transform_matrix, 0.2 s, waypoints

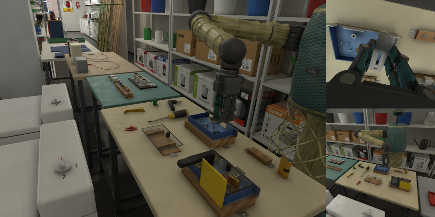R 702 34 106, 1 1 -100, 9 100 1, 34. Camera 1216 625 452, -38 -83 -40, -91 41 2
matrix: -0.995 0.095 0.013 0.702 0.095 0.995 0.008 0.034 -0.012 0.009 -1.000 0.106; gripper: 0.034

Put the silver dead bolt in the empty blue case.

matrix: -1.000 -0.027 0.004 0.700 -0.027 1.000 0.007 0.010 -0.004 0.006 -1.000 0.093; gripper: 0.000
